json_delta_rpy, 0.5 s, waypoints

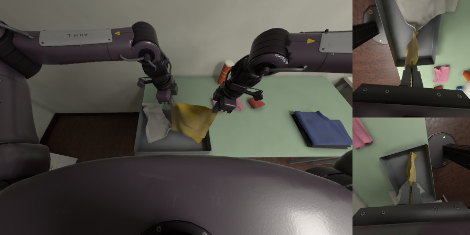R 396 -175 404, 2 13 -99, -99 17 0, 4. L 434 17 396, -3 -23 -97, 98 -17 1, 3. Base. Head 0 62. Camera 121 -1 850, 47 0 -88, 0 -100 0

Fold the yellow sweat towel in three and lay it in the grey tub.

{"right": {"position": {"x": 16.7, "y": -11.3, "z": 24.1}, "rotation": {"roll": 0.0, "pitch": -1.5, "yaw": 0.5}, "grip": 0.06}, "left": {"position": {"x": 13.1, "y": -4.4, "z": 13.5}, "rotation": {"roll": 0.5, "pitch": -1.3, "yaw": 0.7}, "grip": 0.00}, "base": {"forward": 0.1, "left": 0.0, "turn_left": 0.0}}
